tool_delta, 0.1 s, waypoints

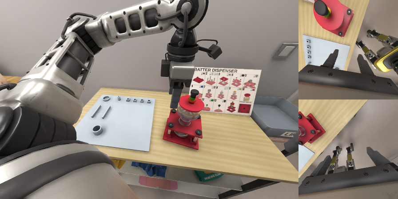R 338 200 60, 0 100 0, 78 0 -63, 110. L 76 195 252, 1 100 1, -10 1 -99, 60. Base. Head 39 39. Camera 530, 0 63 78, 100 0 0

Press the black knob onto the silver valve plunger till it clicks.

R501499500 L496504500500500500500 E499500
